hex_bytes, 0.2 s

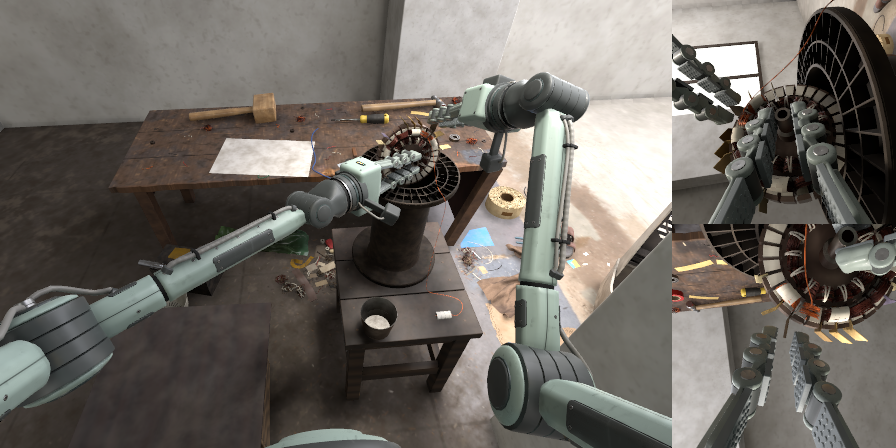R 198 348 616, -29 55 78, -93 -35 -10, 15. L 140 413 564, 74 14 66, -1 98 -20, 15. Camera 1091, 0 71 70, 100 0 0

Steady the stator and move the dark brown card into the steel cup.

800800800800800800FFF800800800800800800FFF
